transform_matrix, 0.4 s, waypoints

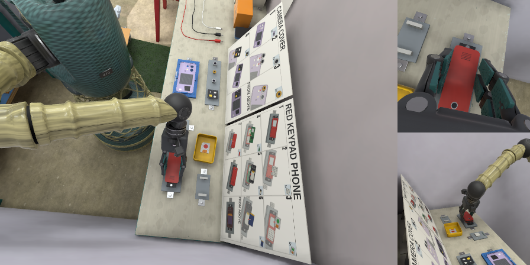R 735 -18 54, 43 -42 -80, -70 -72 0, 47. Camera 864 -76 738, -24 29 -93, 62 78 8
matrix: 0.572 -0.695 0.435 0.735 -0.553 -0.719 -0.421 -0.018 0.605 0.000 -0.796 0.054; gripper: 0.047

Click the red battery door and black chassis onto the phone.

matrix: 0.574 -0.695 0.432 0.735 -0.552 -0.719 -0.422 -0.018 0.604 0.004 -0.797 0.054; gripper: 0.061
